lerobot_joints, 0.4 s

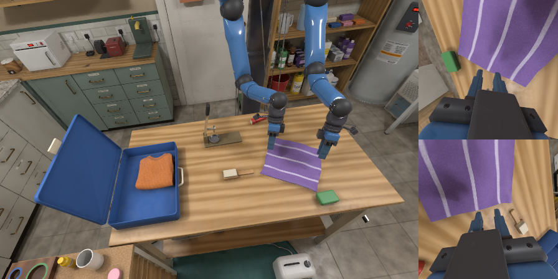R joints -14 20 92 -13 -93 -54, 614 -132 84, 36 -13 -92, 84 -39 38, 28. L joints -10 37 65 7 -80 -105, 710 73 84, 33 -19 -92, -84 39 -38, 26. Torso joints 728. Base. Camera 1171 -445 837, -66 2 -75, 13 99 -8
{"right_j1.pos": -14.0, "right_j2.pos": 20.2, "right_j3.pos": 92.0, "right_j4.pos": -12.5, "right_j5.pos": -93.1, "right_j6.pos": -53.9, "right_grip.pos": 30, "left_j1.pos": -10.2, "left_j2.pos": 36.8, "left_j3.pos": 64.7, "left_j4.pos": 7.4, "left_j5.pos": -80.4, "left_j6.pos": -104.9, "left_grip.pos": 28, "t1.pos": 728.0, "forward.pos": 0.0, "left.pos": 0.0, "turn_left.pos": 0.0}

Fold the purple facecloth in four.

{"right_j1.pos": -15.1, "right_j2.pos": 20.3, "right_j3.pos": 93.3, "right_j4.pos": -5.6, "right_j5.pos": -106.2, "right_j6.pos": -51.0, "right_grip.pos": 31, "left_j1.pos": -10.3, "left_j2.pos": 36.2, "left_j3.pos": 67.0, "left_j4.pos": 3.1, "left_j5.pos": -94.8, "left_j6.pos": -105.4, "left_grip.pos": 28, "t1.pos": 727.9, "forward.pos": 0.0, "left.pos": -0.1, "turn_left.pos": 0.0}
